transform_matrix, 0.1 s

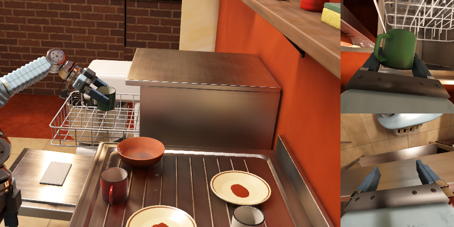R 313 -138 942, 0 0 -100, 0 100 0, 94. L 426 571 1005, 84 1 -55, 5 99 10, 73. Camera 646 -794 1529, 1 92 -39, 100 1 5
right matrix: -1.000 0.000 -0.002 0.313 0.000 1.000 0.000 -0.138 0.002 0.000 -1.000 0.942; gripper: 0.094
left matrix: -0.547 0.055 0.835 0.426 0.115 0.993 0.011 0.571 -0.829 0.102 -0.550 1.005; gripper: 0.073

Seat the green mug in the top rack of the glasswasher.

right matrix: -1.000 0.000 -0.001 0.313 0.000 1.000 0.000 -0.138 0.001 0.000 -1.000 0.942
left matrix: -0.529 0.009 0.849 0.436 0.021 1.000 0.002 0.587 -0.848 0.019 -0.529 0.952; gripper: 0.063
